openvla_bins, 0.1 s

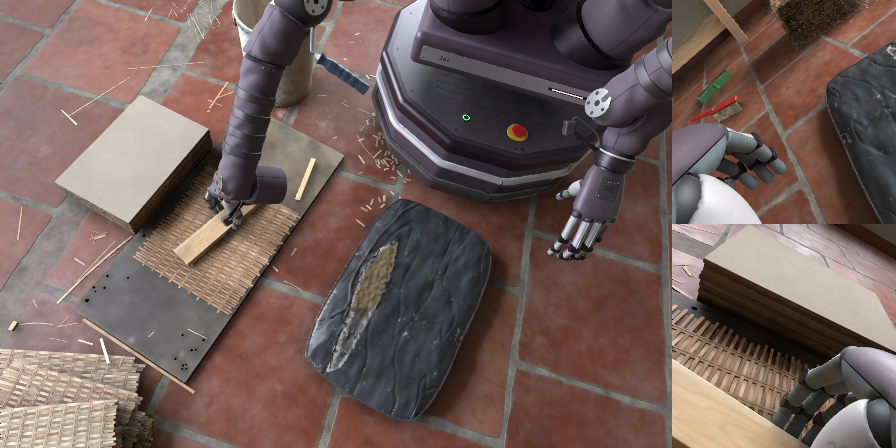R -272 -17 1118, -16 53 83, -77 -60 23, 45, tips 16 10 140, 20 70 141, 4 70 140, -13 70 136, -27 67 121. L 450 -2 912, -7 44 89, 30 -85 44, 114, tips 15 24 137, 21 -109 141, 4 -109 141, -13 -110 136, -28 -111 118. Camera 1049, 8 -44 -89

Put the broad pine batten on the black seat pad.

129 127 124 128 128 128 67 128 128 128 128 128 128 128 128 128 128 128 128 128 128 128 128 128 128 128 128 128 255 128 128 128 128 128 128 128 128 128 128 128 128 128 128 128
